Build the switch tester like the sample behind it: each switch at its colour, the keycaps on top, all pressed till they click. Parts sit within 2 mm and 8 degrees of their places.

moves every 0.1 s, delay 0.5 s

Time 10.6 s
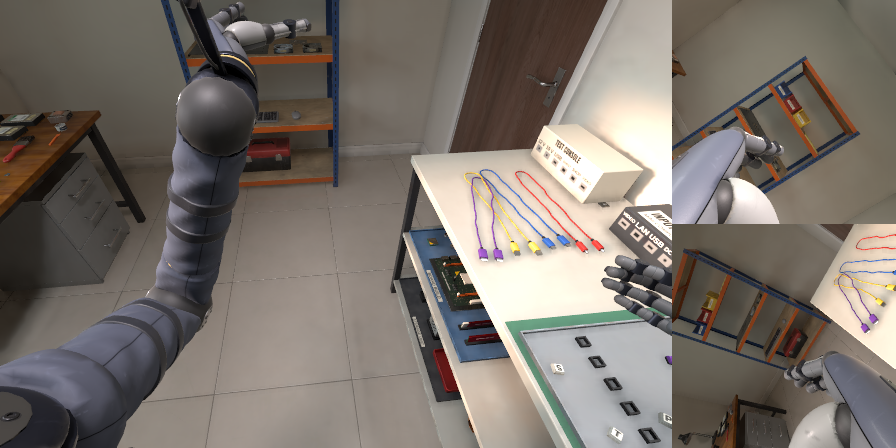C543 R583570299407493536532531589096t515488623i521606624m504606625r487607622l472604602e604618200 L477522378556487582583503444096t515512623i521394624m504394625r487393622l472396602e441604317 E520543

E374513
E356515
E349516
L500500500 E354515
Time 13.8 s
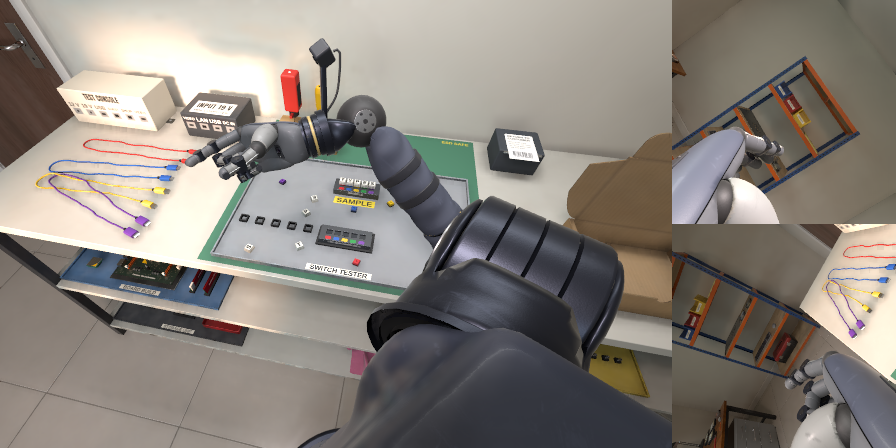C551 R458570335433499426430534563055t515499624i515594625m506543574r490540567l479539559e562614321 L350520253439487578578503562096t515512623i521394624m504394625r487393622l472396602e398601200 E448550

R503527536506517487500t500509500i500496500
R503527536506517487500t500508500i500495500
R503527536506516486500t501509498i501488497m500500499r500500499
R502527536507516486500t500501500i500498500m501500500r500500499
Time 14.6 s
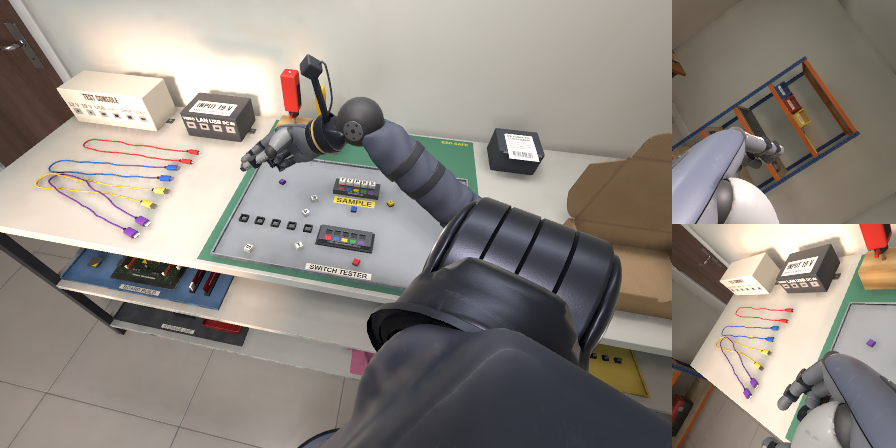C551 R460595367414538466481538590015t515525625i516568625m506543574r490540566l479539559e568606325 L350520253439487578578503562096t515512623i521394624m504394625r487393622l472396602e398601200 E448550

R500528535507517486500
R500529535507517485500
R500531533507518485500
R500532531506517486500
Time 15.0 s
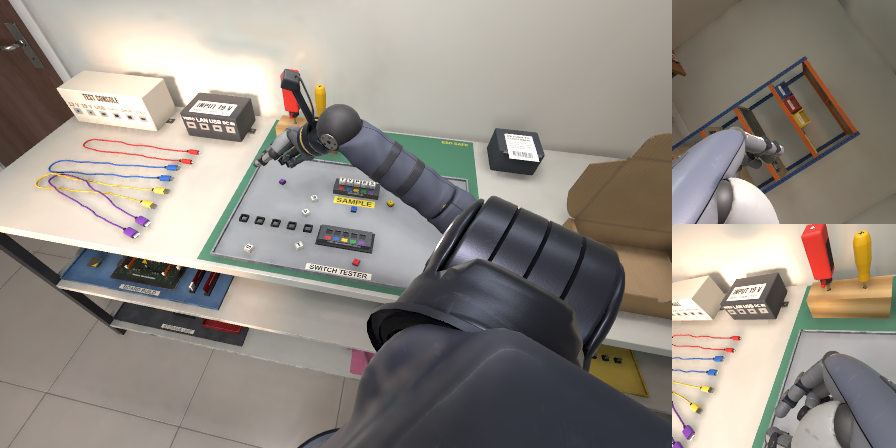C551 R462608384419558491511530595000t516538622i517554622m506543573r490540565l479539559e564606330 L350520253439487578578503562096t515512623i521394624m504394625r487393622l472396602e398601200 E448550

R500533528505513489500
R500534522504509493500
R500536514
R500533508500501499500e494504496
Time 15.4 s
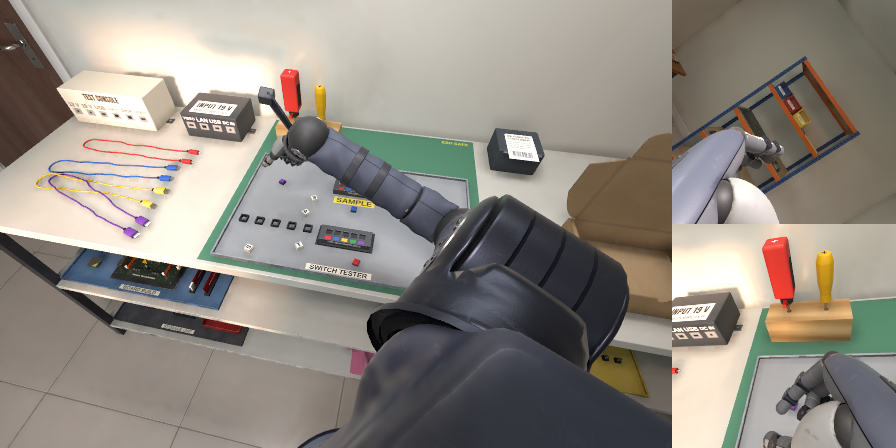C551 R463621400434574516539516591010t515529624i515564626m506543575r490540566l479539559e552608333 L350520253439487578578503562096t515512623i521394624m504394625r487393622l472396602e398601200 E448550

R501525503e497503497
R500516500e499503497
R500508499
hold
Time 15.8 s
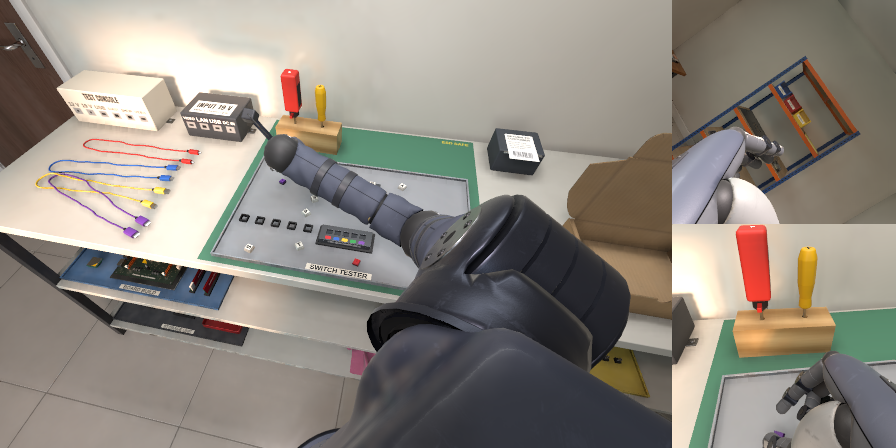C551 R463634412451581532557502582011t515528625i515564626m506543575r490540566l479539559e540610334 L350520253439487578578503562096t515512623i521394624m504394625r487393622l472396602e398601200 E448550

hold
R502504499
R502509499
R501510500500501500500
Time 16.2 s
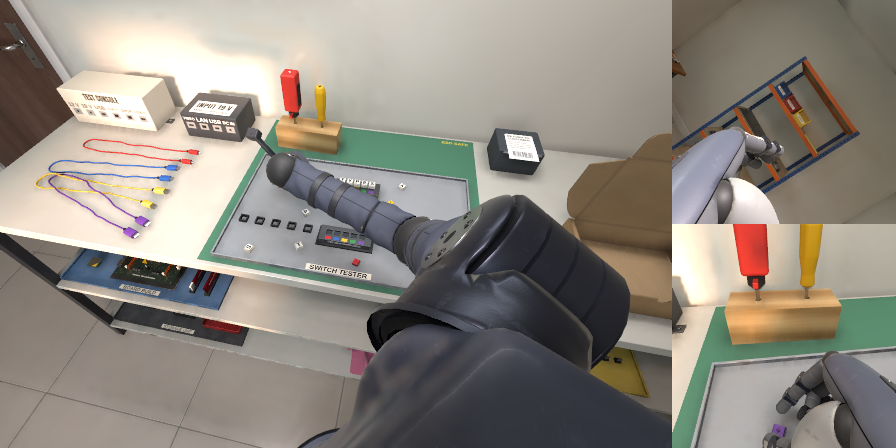C551 R463647416453581534559500581011t515528625i515564626m506543575r490540566l479539559e537612332 L350520253439487578578503562096t515512623i521394624m504394625r487393622l472396602e398601200 E448550

R500507500t499505500i500494500
R500504500t500506500
Rt500506500i501493500
Rt500505500i501493500
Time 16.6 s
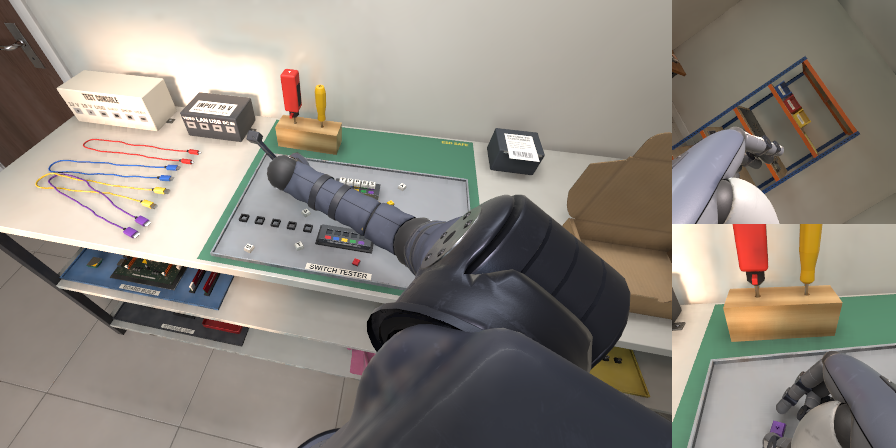C551 R464648415453581534558500581011t515528625i515564626m506543575r490540566l479539559e538612332 L350519253439487578578503562096t515512623i521394624m504394625r487393622l472396602e398601200 E448550

Rt500504499i501495498m500500499
Rt500505498i501493497m500500497r500500497l500500498
R500500500t500506498
R500494500i501495498m500500497r500500497l501500497
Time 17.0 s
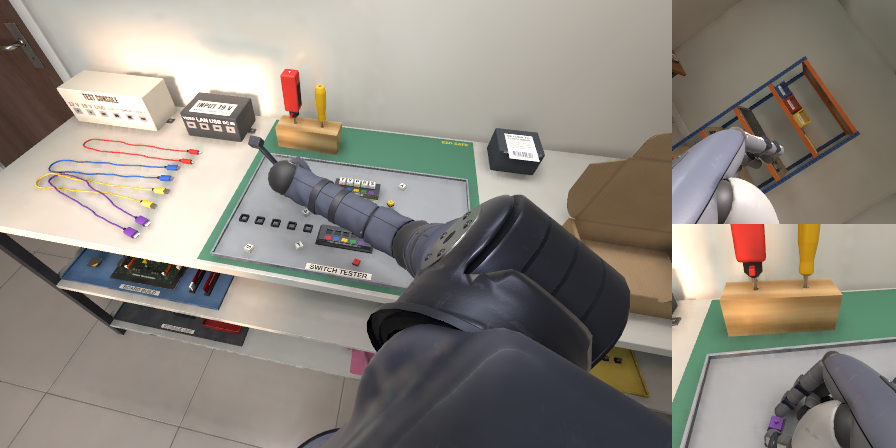C551 R464651416453581534559500581004t515532625i515560626m506543575r490540566l479539559e537613331 L350520253439487578578503562096t515512623i521394624m504394625r487393622l472396602e398601200 E448550

R501486499m500500497r500500497
R506479494
R515477486500499500500t501506498m500500497r500501498l500501498
R526482476500496500500e542494496
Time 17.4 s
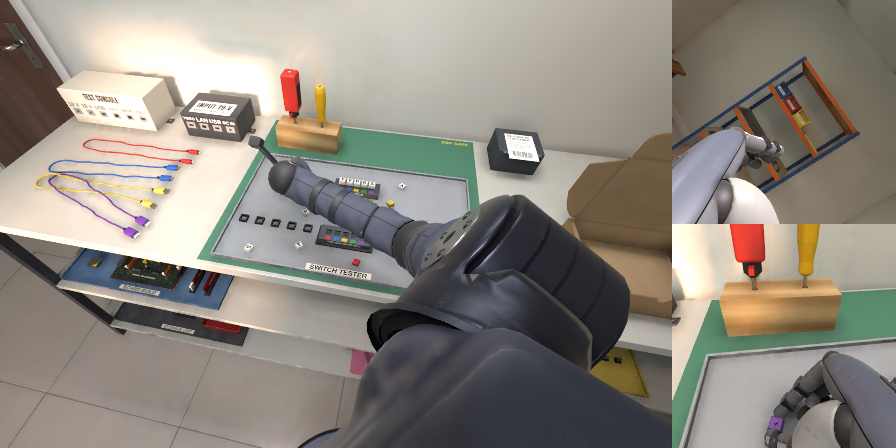C551 R464651416453581534559500581003t515532625i516557626m506544573r490540564l478539558e537613331 L350519253439487578578503562096t515512623i521394624m504394625r487393622l472396602e398601200 E448550

R535490469500492500500
R539495465500490500500
R539497464500490500500
R538499464500491500500e558478481
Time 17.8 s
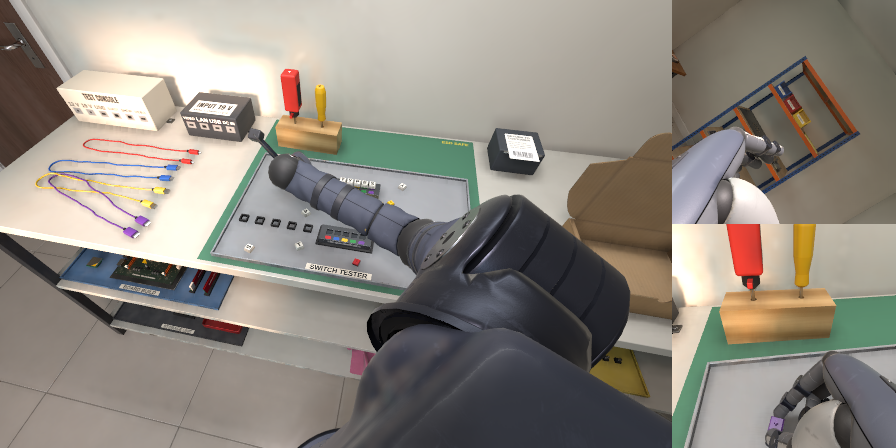C551 R465646414453581534559500581003t515533625i516557626m506544570r490540561l479539556e539613331 L350520253439487578578503562096t515512623i521394624m504394625r487393622l472396602e398601200 E448550

R538500464500492500500e555475478
R538500463500492500500e551474473
R539500464500491500500
R539501464499491500500
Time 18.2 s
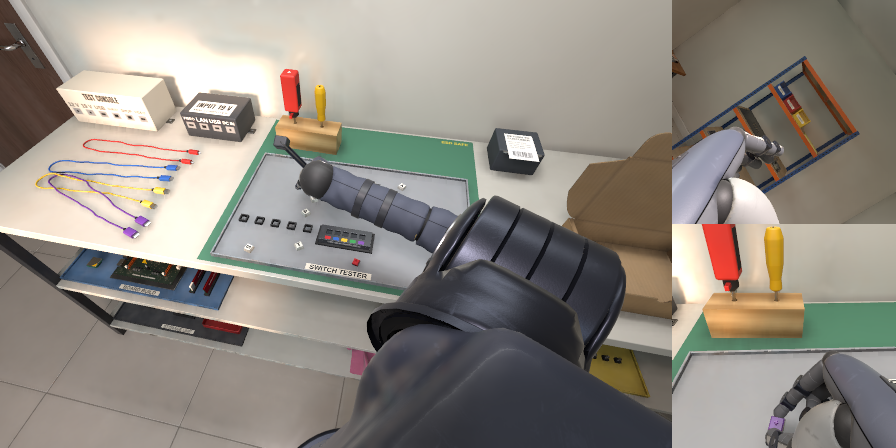C551 R481640400450581529549500587003t515533624i516558626m506544568r490541560l479540555e561609327 L350519253439487578578503562096t515512623i521394624m504394625r487393622l472396602e398601200 E448550

R538503464499491500500t502506499r500501499e539472459
R536504467500492500500e531477456
R531506471500494500500e521489452
R520510481e509500464
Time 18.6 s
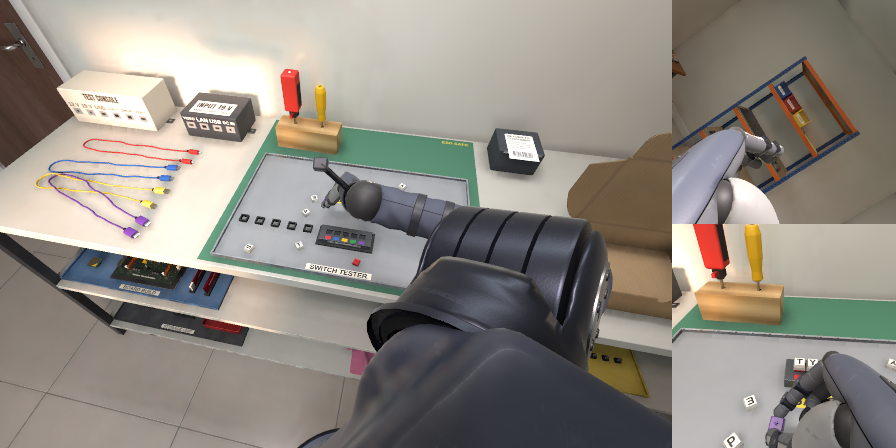C551 R497640384446581523538499592003t515533624i516558626m506544568r490541560l479540555e585599317 L350520253439487578578503562096t515512623i521394624m504394625r487393622l472396602e398601200 E448550

R510513491
R503510498
hold
hold
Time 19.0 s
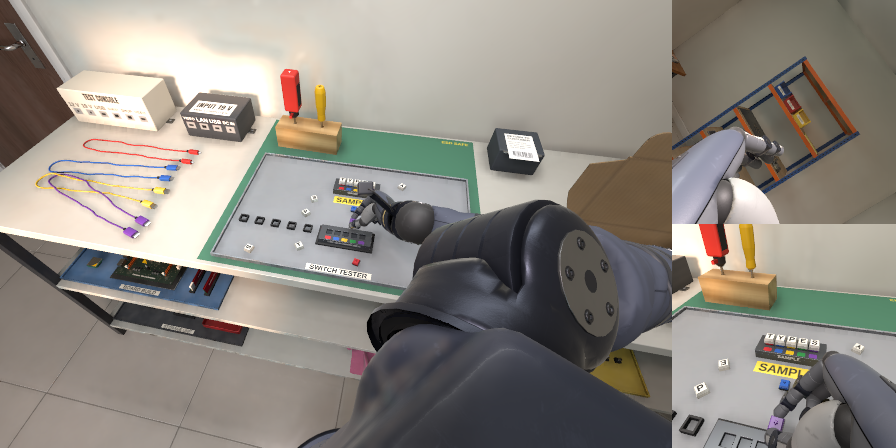C551 R513641369444581515526500597003t516533625i516558626m506544568r490542560l479540554e601588300 L350519253439487578578503562096t515512623i521394624m504394625r487393622l472396602e398601200 E448550

hold
R501502501497499500500
R501504502494498500500t501504499i500497499e502491513
R501505502495498500500t500502500i500499500e501495508
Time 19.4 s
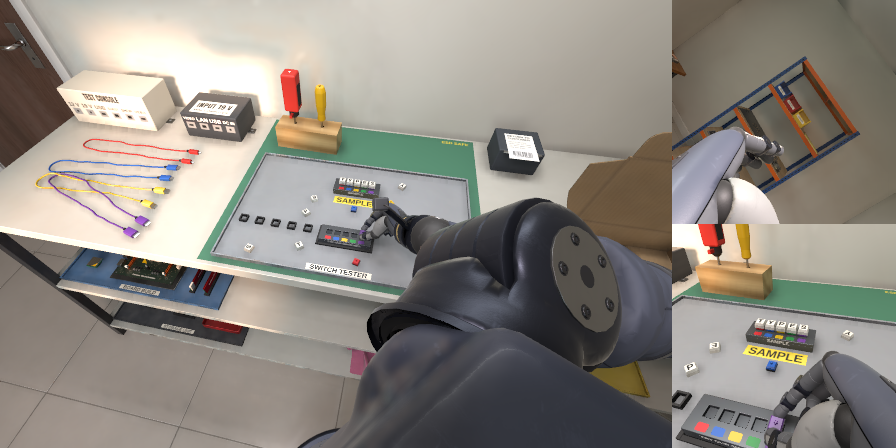C551 R517645365443581514525500597003t516533625i516558626m506544568r490542560l479540554e603589289 L350519253439487578578503562096t515512623i521394624m504394625r487393622l472396602e398601200 E448550

R500504501t500499500i500501500
R500502499t500498500i500502500
R500501499t500497500i500503500
Rt500496500i499504500
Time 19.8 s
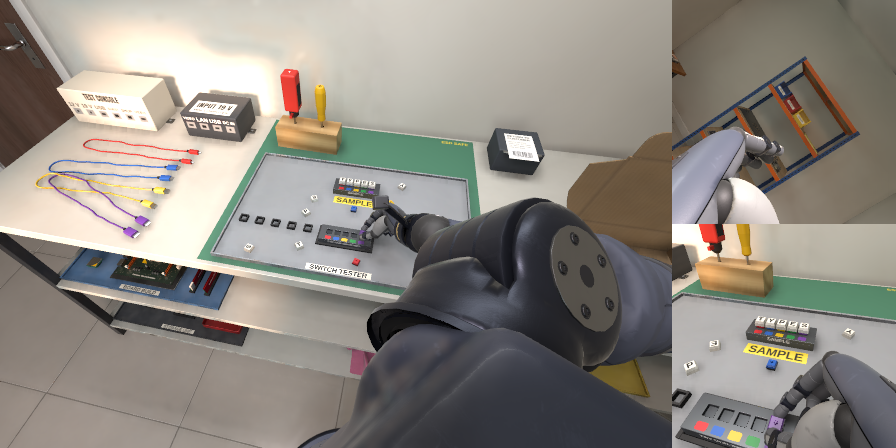C551 R517645365443581513524502597003t516533625i516558626m506544568r490542560l479540554e604588291 L350519253439487578578503562096t515512623i521394624m504394625r487393622l472396602e398601200 E448550

Rt500498500i499506500m500500502r500500502l500500502
R500497500i499506500m500500505r500500503l500499504
R500493500t500507499i500497500m500500506r500499506l500499505e500501497
R499493500t499508499i500495500e498504495
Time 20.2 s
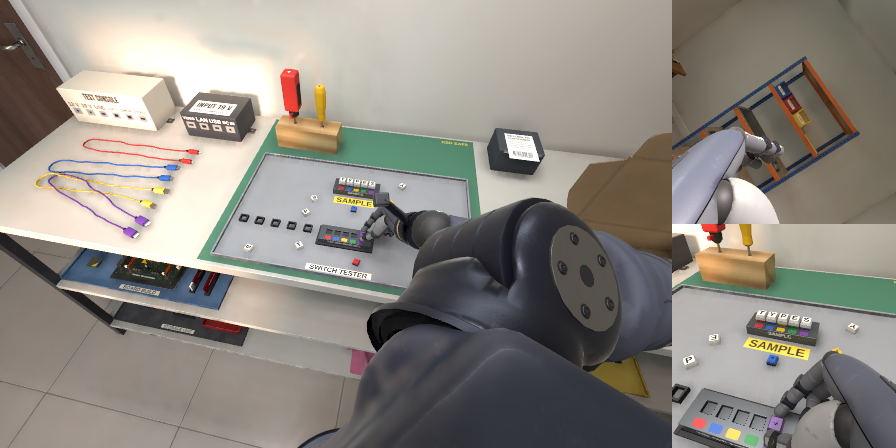C551 R517647365443582508522506597006t516531625i516559626m506544568r490542560l479540554e604587293 L350519253439487578578503562096t515512623i521394624m504394625r487393622l472396602e398601200 E448550

R499496500i500495500e497506495
Rt500504500i501495500e498506495
Rt500503500i500495500e498506495
R500501500t500503500i500495500
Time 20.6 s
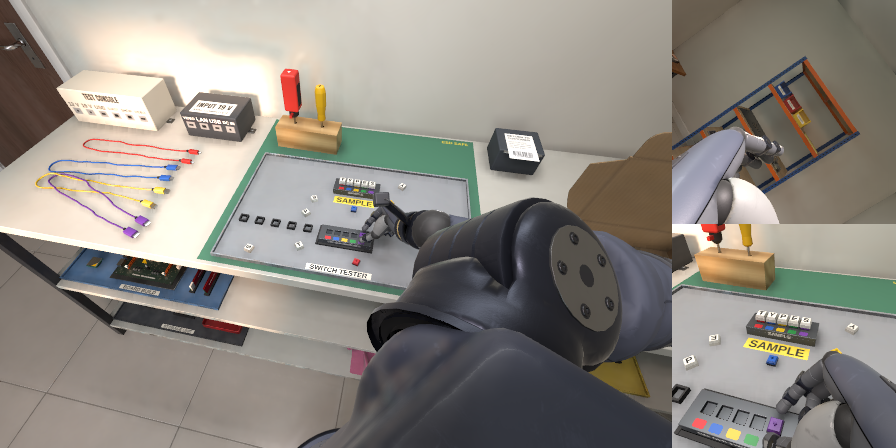C551 R517646365443582508522506597011t515529625i515565625m506544571r490542562l478539557e604587293 L350519253439487578578503562096t515512623i521394624m504394625r487393622l472396602e398601200 E448550

R500502500t500504500i501495500
R501506499t500504500i501496499
R501511499t500504500
R501514499t500502499i500496499
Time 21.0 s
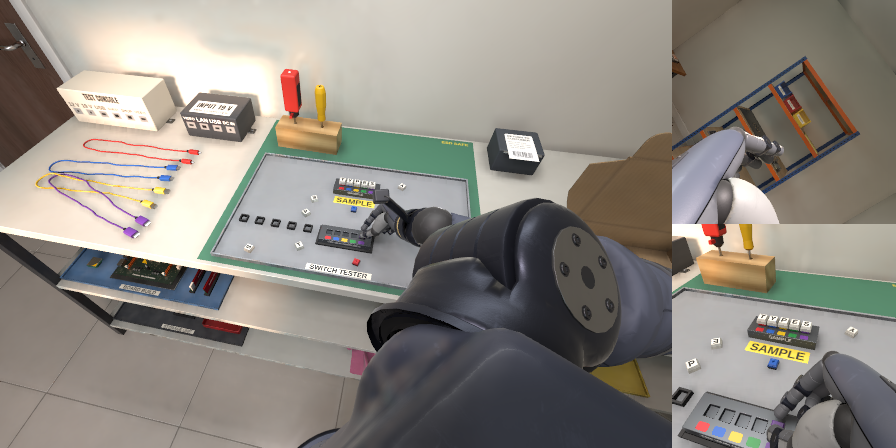C551 R517645365443582508522506597000t515537624i516557626m506544574r490541566l478539560e603589290 L350520253439487578578503562096t515512623i521394624m504394625r487393622l472396602e398601200 E448550

R501518499t499505498i500494499m500500497r500500498l501500498
R502521499t499505498r500500497l501500497
R502523498m500500497
R502523498m500500497r500500497l500500497
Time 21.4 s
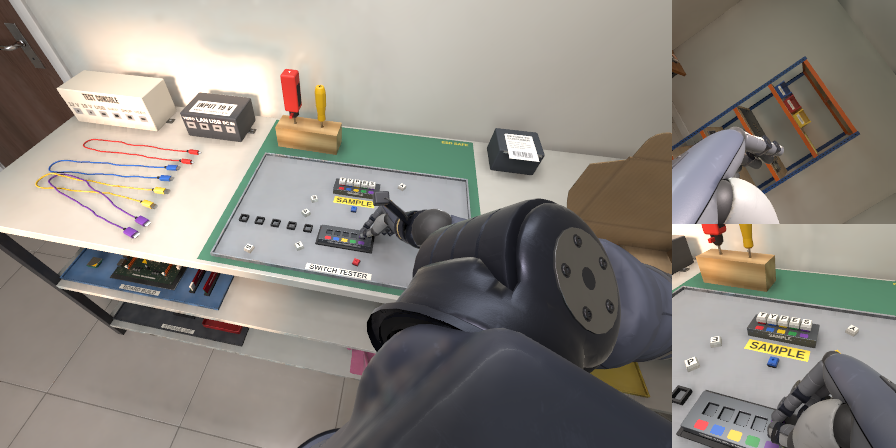C551 R517646365443582508522506597000t516539625i517553626m506544574r490541566l478539560e603590289 L350520253439487578578503562096t515512623i521394624m504394625r487393622l472396602e398601200 E448550

R502521497t499505498l500500499
R501507498496501497500t500502500i500499500m500500501r500500501
R501492498t500499500i500501500l500500502
R505485497t500497500i500501500e506491497
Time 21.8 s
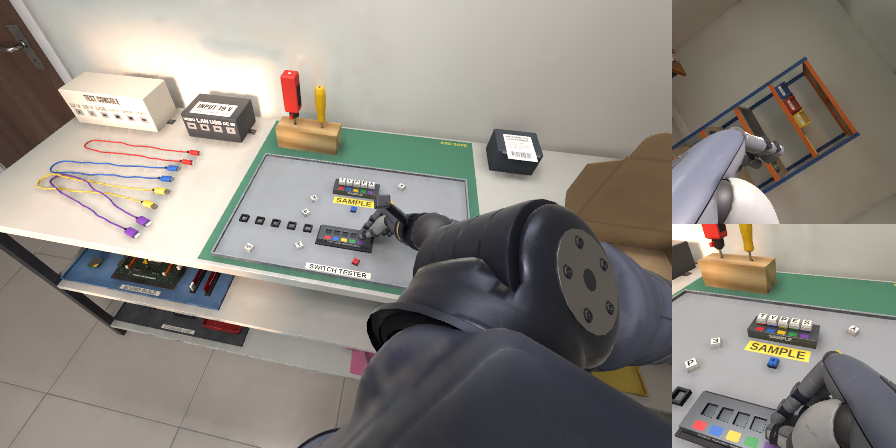C550 R517647367442580510522504598000t517537625i517550625m506544571r490541564l479539557e602592289 L350520253439487578578503562096t515512623i521394624m504394625r487393622l472396602e398602201 E448550

R513481494500499500500t500496500i500503500e507489486
R526487489501495500500t499490500i498516501m500500502r500500501l500500501e512479476
R535494487501490499500t499494500i498517501r500500502l500500501e514473470
R538498488501488499500i498512499m500500502l500500501e507484463
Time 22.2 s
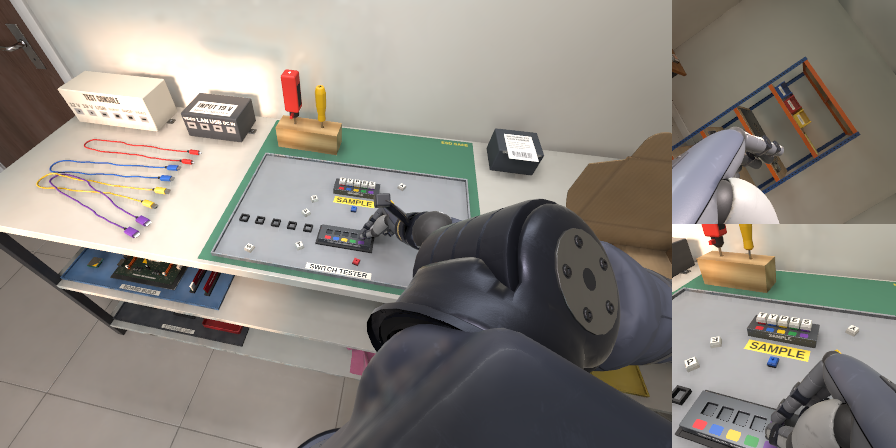C551 R518646366443582509522505597000t517537625i517551626m506544570r491540563l479539556e602591289 L350520253439487578578503562096t515512623i521394624m504394625r487393622l472396602e398601201 E448550

R536499490501488499500l500500501e499499460
R536500489502488499500t499500500m500500501e494505462
R538500487502487499500e492505466
R541500486502486499500e492504472
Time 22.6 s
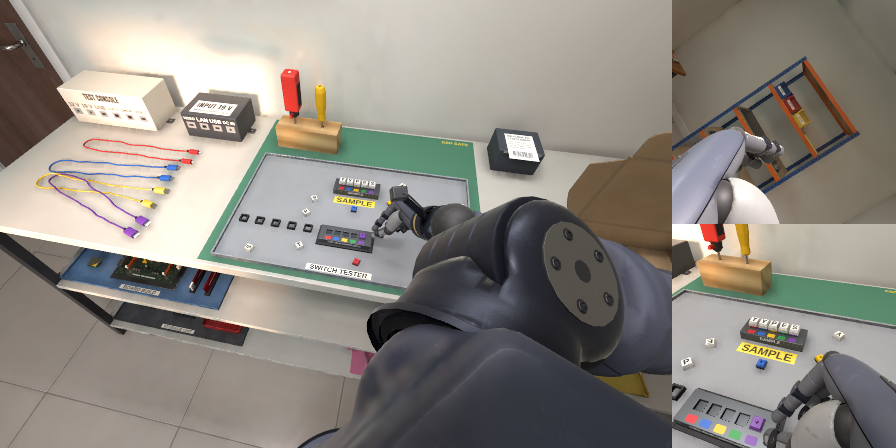C551 R525640362443582505517505598005t516530625i516557626m506544572r491541564l479539558e606586283 L350519253439487578578503562096t515512623i521394624m504394625r487393622l472396602e398601201 E448550

R543501486502485498500e490510478
R544503486502483498500e485521483
R542504486502485499500e482526488
R538507486501490500500e483525492
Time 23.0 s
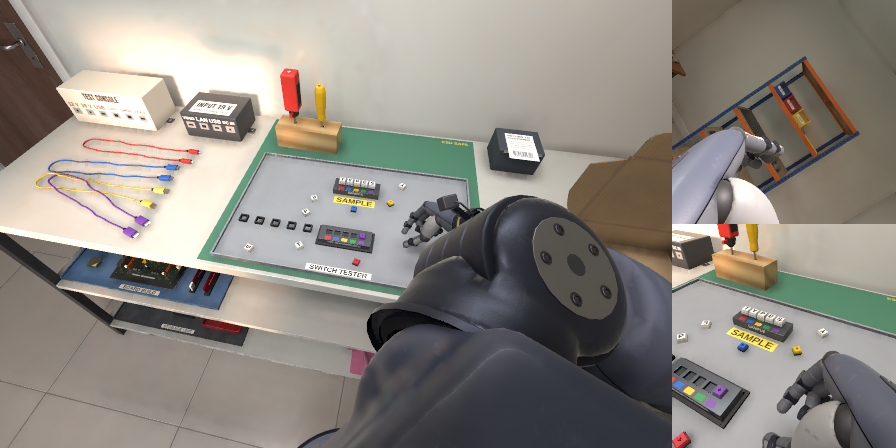C551 R542640357445583497500504600011t515528625i515565625m507544574r491541565l478539559e607582266 L350519253439487578578503562096t515512623i521394624m504394625r487393622l472396602e398601200 E448550

R526512490500495500500e484523497
R511516496e487519501
R502513499500499499500
R500507500
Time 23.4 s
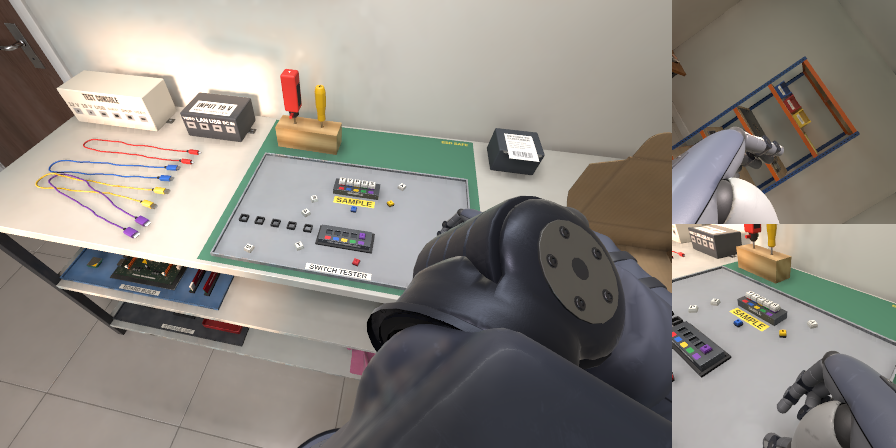C551 R561641351448585488478501598011t515528625i515565625m507544574r491541565l478539559e602588256 L350519253439487578578503562096t515512623i521394624m504394625r487393622l472396602e398601200 E448550

hold
hold
R500504500
R500509501
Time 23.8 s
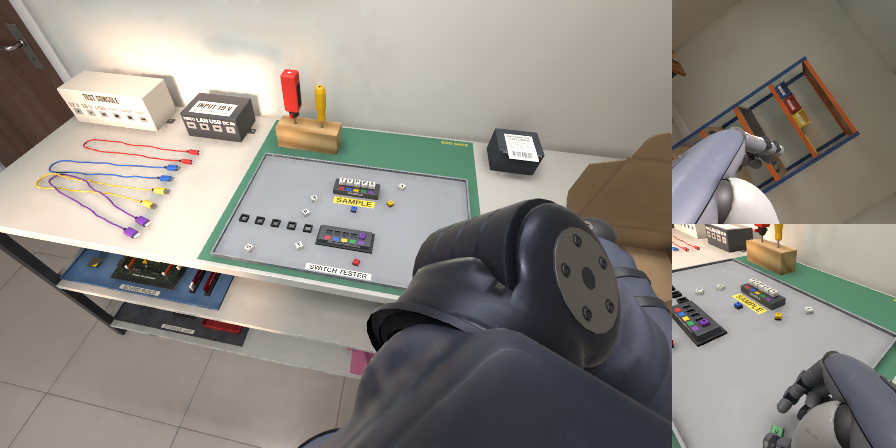C551 R570646347449585485472500596011t515528625i515565625m507544574r491541565l478539559e595598254 L350520253439487578578503562096t515512623i521394624m504394625r487393622l472396602e398601200 E448550

R500510501
R500508501t500506499i500497500
R500504500t500507499i500496500
R500502500
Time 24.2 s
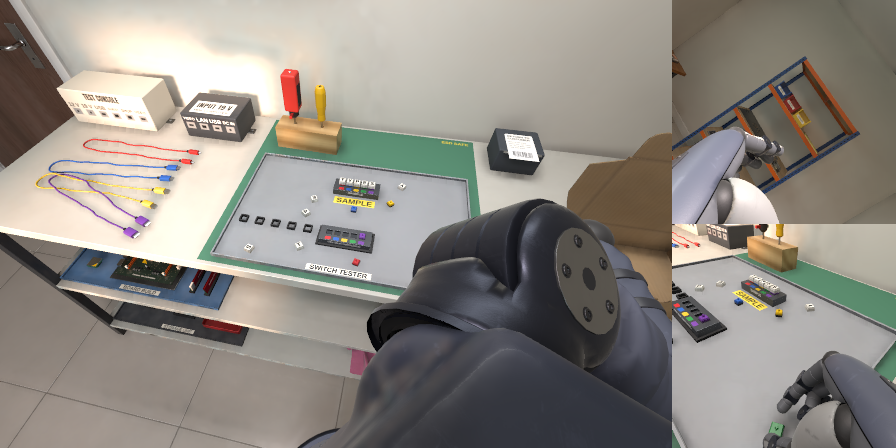C551 R570647347449585485471500596011t515528625i515565625m507544574r491541565l478539559e594598254 L350520253439487578578503562096t515512623i521394624m504394625r487393622l472396602e398601200 E448550

Rt500504500i501496500
R500500500t500503500i501496500
Rt500501499i500498499
R500499499t500503498i500496498m500500497r500500498l501500498
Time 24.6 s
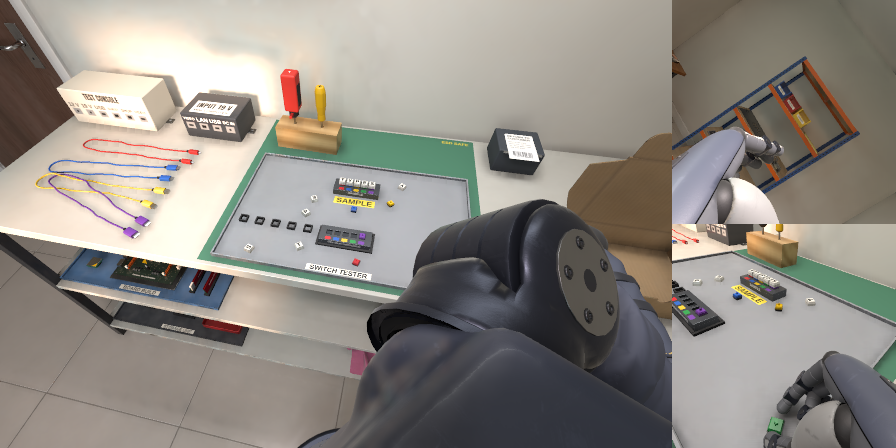C551 R570651347449585485471500596008t515531624i515564625m507544574r491541565l478539559e593600255 L350520253439487578578503562096t515512623i521394624m504394625r487393622l472396602e398601200 E448550

R500494499t500505499i500495499r500500497
R500487500m500500497l501500497
R497479501m500500497r499500497
R491473503500501500500t501505499i501495499m500500497l500501498
